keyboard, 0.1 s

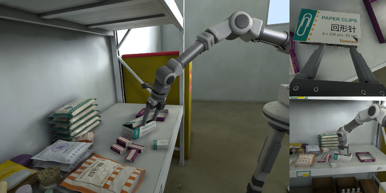R 3 306 704, -30 90 31, 72 0 69, 60. Camera 876, -2 26 97, 100 6 0

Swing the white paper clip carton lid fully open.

> a3 r2 s1 i2 j2
